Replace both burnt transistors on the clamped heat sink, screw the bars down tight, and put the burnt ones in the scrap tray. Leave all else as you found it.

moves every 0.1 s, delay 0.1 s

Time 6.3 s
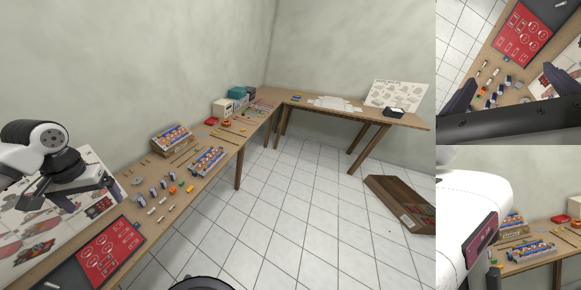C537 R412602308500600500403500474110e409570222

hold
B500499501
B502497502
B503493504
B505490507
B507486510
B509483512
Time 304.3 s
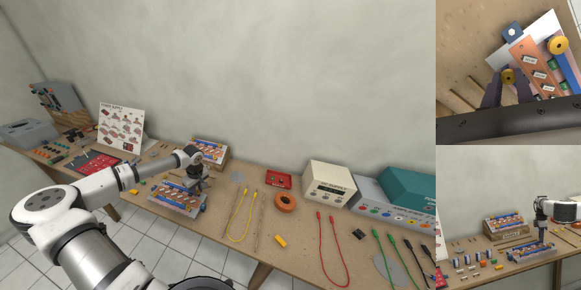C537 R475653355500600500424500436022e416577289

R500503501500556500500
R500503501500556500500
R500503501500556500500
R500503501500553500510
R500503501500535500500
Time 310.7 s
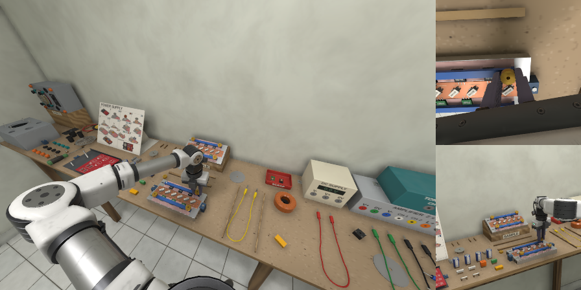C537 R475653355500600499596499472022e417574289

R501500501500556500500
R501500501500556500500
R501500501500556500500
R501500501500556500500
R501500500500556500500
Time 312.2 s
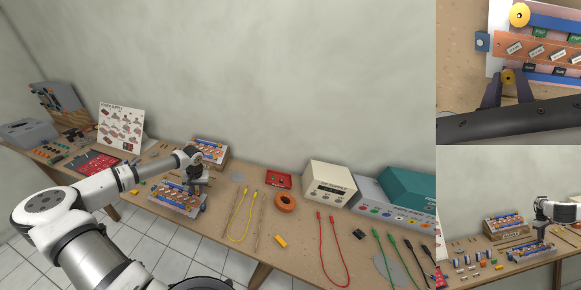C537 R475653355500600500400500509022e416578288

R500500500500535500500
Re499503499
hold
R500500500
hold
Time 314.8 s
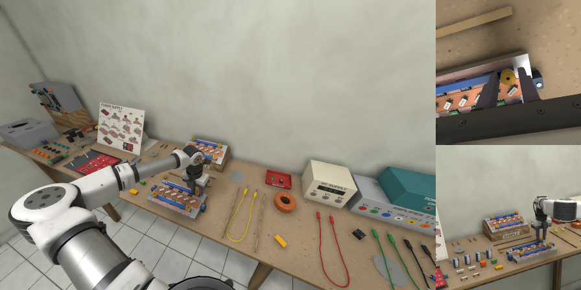C537 R475654355500600499595499470032e417575289

R500500500500444500500
R500500500500444500500
R500500500500445500500
R500500500500445500500e501499501
R500500500500444500500
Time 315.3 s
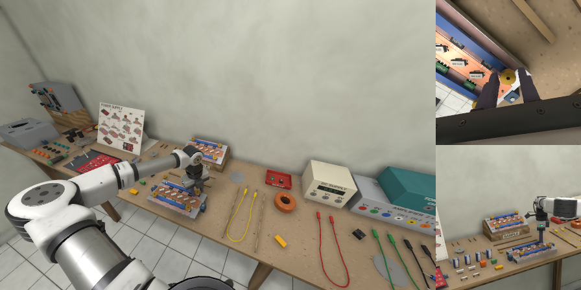C537 R475654355501600500578500562032e417573289

R500500500500444500500
R500500500500444500500
R500500500500448500500
R500500500500466500500
R500500500500486500500
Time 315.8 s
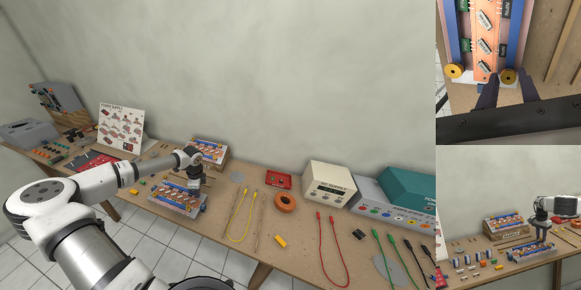C537 R475654355500600500493500600032e418571289

hold
R500500500500500500468
hold
hold
hold
hold
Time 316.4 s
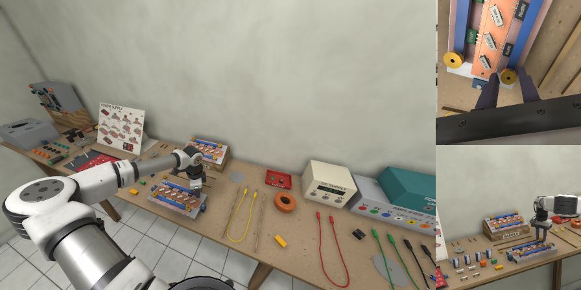C537 R475654355500600500481500598028e418570289

hold
hold
hold
R500500500500522500500
R500500500500544500500
R500500500500555500500
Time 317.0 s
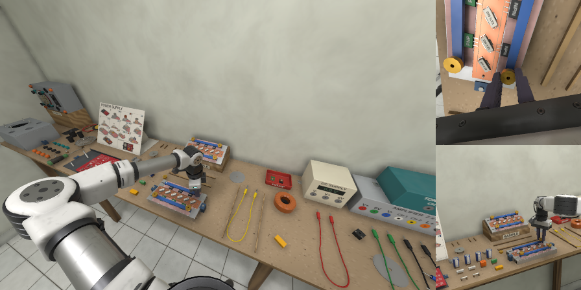C537 R475654355500600500500500600022e418571289

R500500500500555500500
R500500500500556500500
R500500500500556500500
R500500501500556500500
R500500501500556500500
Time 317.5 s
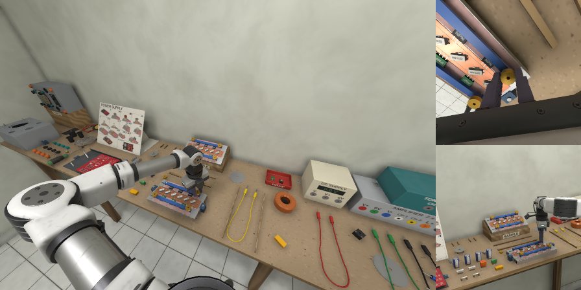C537 R475654355501600500583499556022e417573289

R500500501500556500500
R500500501500556500500
R500500501501556500500e499505499
R501500501501556500500
R501500501500556500500
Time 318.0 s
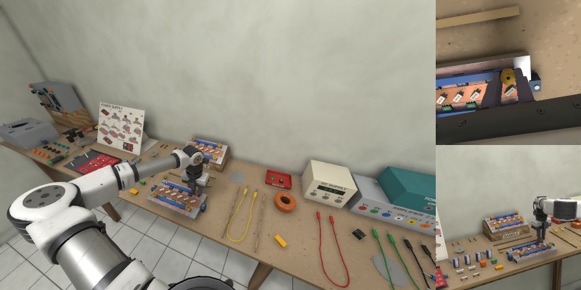C537 R475653355500600499593499462022e417574289

R501500501500556500500
R501500501500556500500
R501500501500556500500
R501500501500556500500
R501500500500556500500
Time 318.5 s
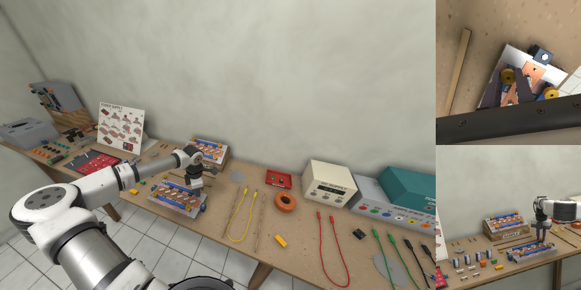C537 R474653355500600499520499402022e417576289

R501500500500556500500
R501500500500556500500
R501500500500556500500
R501500500500556500500
R501500500500556500500
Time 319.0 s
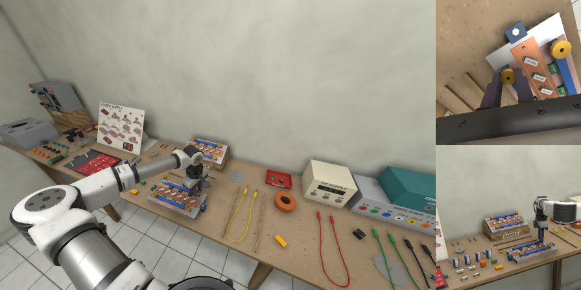C537 R474653355499600500430500429022e416577289

R501500500500556500500
R501500500500556500500
R501500500500556500500
R500500500500556500500
R500500500500552500510
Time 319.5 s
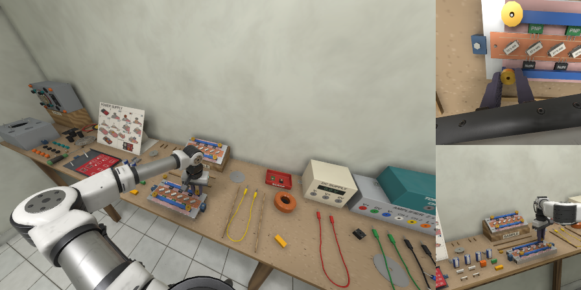C537 R475653355500600500402500519022e416578288

R500500500500534500500
hold
hold
R500500500500500500500
hold
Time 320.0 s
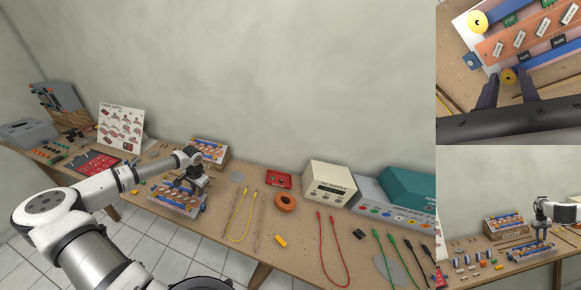C537 R475653355500600500417500556032e416578288

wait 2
R500500500500478500500e499502499
R500500500500456500500
R500500500500445500500
R500500500500445500500
R500500500500444500500
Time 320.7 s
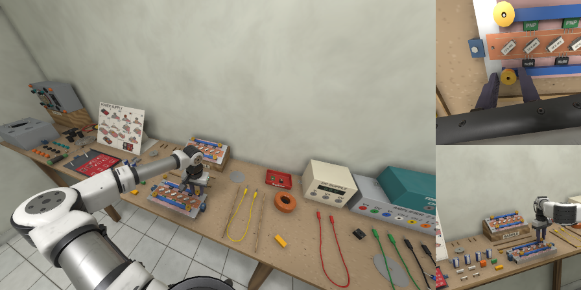C537 R475653355500600500401500511032e416578288

R500500500500444500500
R500500500500444500500e499501499
R500500500500444500500
R500500500500444500500
R500500500500444500500
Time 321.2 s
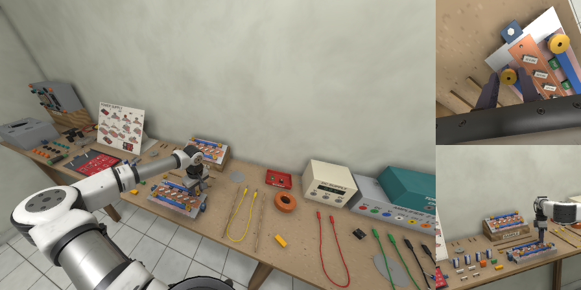C537 R475653355499600500436500423032e416577289

R500500499500444499500
R500500500500444499500
R500500500500445500500
R501500500500445500500e500498500
R501500500500444500500
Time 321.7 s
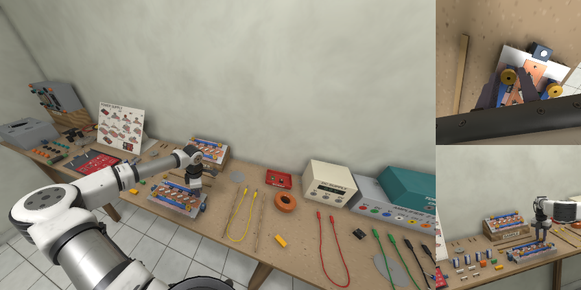C537 R475653355500600499528499404032e417576289

R500500500500444500500
R500500500500444500500
R500500500500444500500e500499500
R500500500500444500500
R500500500500444500500
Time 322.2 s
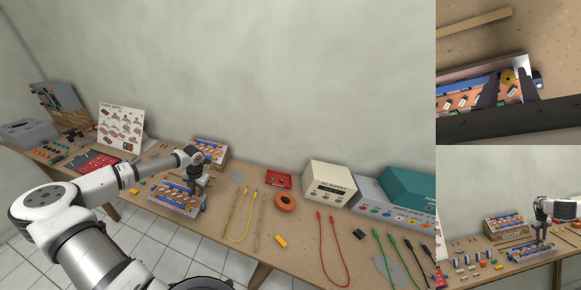C537 R475653355500600499595500470032e417575289

R500500500500444500500
R500500500500445500500
R500500500500445500500
R500500500500444500500e500497499
R500500500500444500500
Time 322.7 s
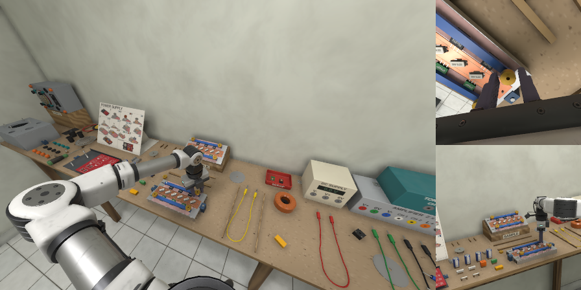C537 R475654355501600500578500562032e417573289

R500500500500444500500
R500500500500444500500
R500500500500448500500e501497501
R500500500500466500500
R500500500500486500500
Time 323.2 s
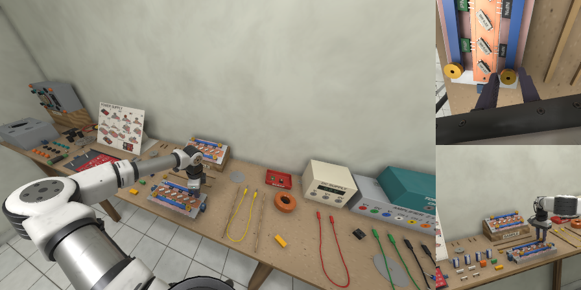C537 R475654355500600500493500600032e418571289

R500500500
R500500500500500500468
hold
R500500500
hold
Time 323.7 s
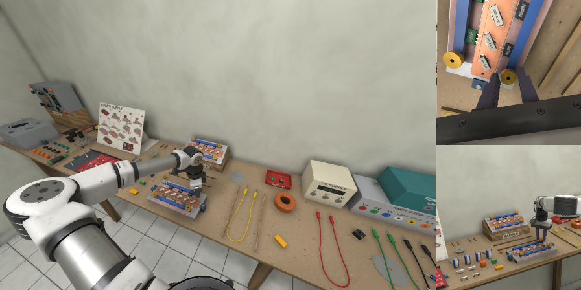C537 R475654355500600500480500598023e418571289

hold
hold
R500500500500522500500
R500500500500544500500
R500500500500555500500
R500500500500556500500
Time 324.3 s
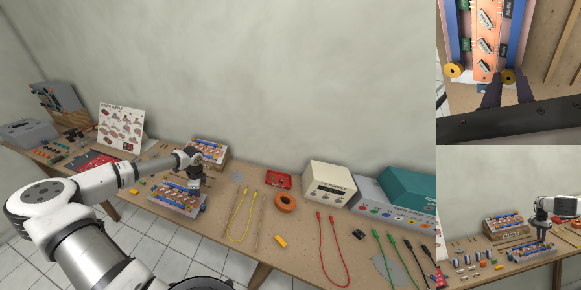C537 R475654355501600500509500600022e417572289

R500500500500556500500
R500500501500556500500
R500500501500556500500
R500500501500556500500
R500500501500556500500
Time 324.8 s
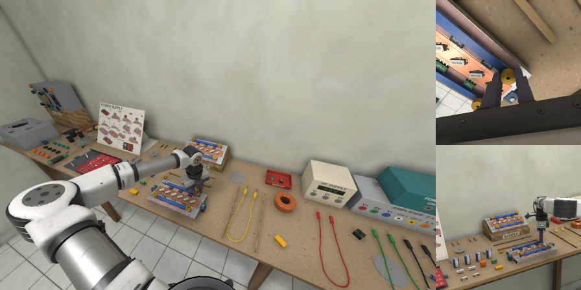C537 R475654355501600500588500547022e417574289

R500500501500556500500
R500500501501556500500
R501500501501556500500
R501500501500556500500e499506500
R501500501500556500500
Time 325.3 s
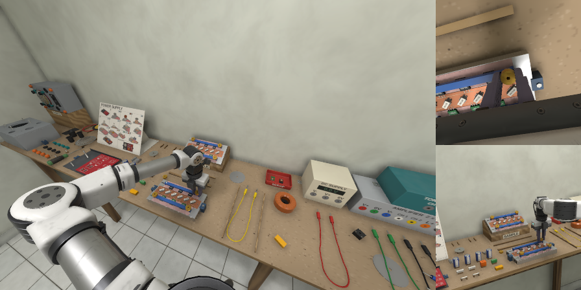C537 R475654355500600499588500453022e417575289

R501500501500556500500
R501500501500556500500
R501500501500556500500
R501500500500556500500
R501500500500556500500
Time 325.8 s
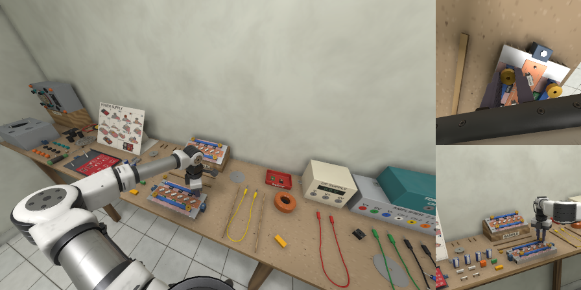C537 R474654355500600499510500401022e417577289

R501500500500556500500
R501500500500556500500
R501500500500556500500
R501500500500556500500
R501500500500556500500
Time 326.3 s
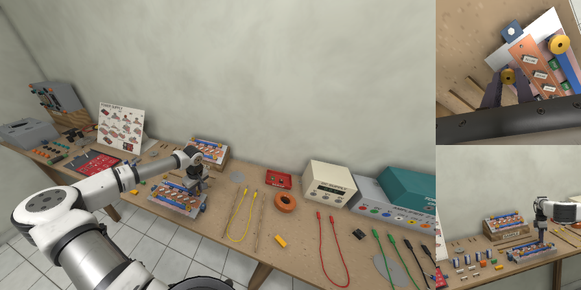C537 R474654355500600500423500436022e416578289

R501500500500556500500
R501500500500556500500
R500500500500556500500
R500500500500552500510
R500500500500534500500
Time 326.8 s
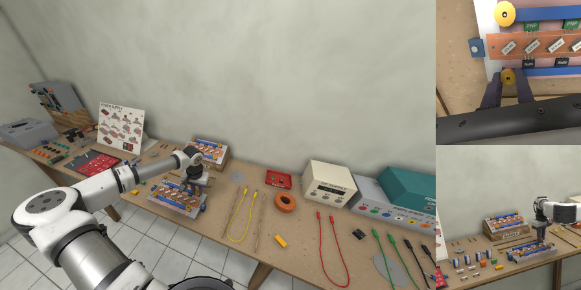C537 R475654355500600500404500529022e416578288

R500500500500514500500
hold
hold
hold
hold
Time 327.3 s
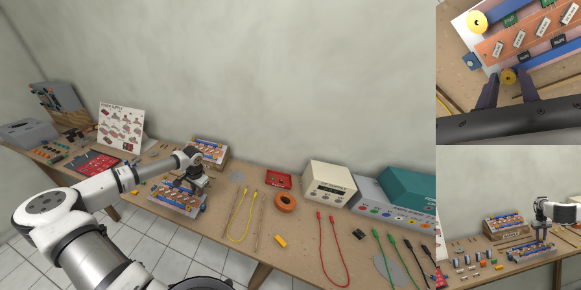C537 R475654355500600500417500556032e416578288

hold
R500500500500478500500e499503499
R500500500500457500500
R500500500500445500500
R500499500500444500500
R500500500500444500500
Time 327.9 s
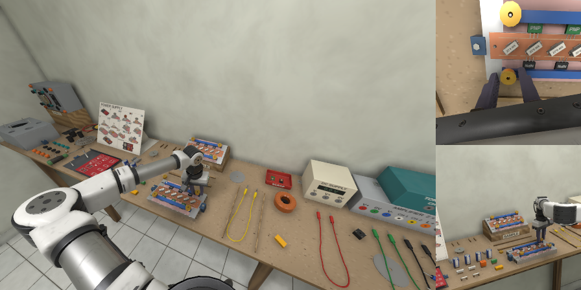C537 R475654355500600500400500501032e416579288

R500500500500445500500
R500500500500444500500
R500500500500444500500
R500500500500444500500e499502499
R500500499500444500500
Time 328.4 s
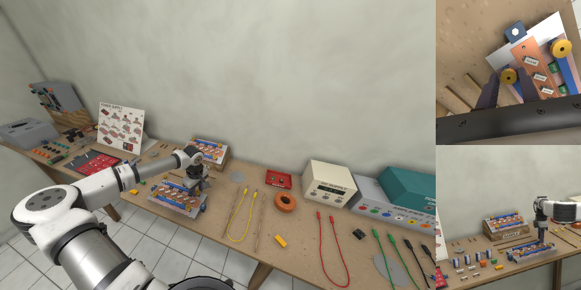C537 R475654355499600500443500418032e417577289

R500500499500444499500
R501500500500444500500
R500500500500444500500
R500500500500445500500
R500500500500445500500
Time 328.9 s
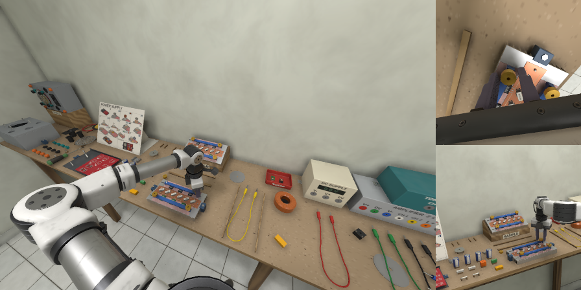C537 R475653355500600499537500407032e417576289

R500500500500444500500
R500500500501444500500e500500500
R500500500501444500500
R501500500500444500500
R500500500500444500500
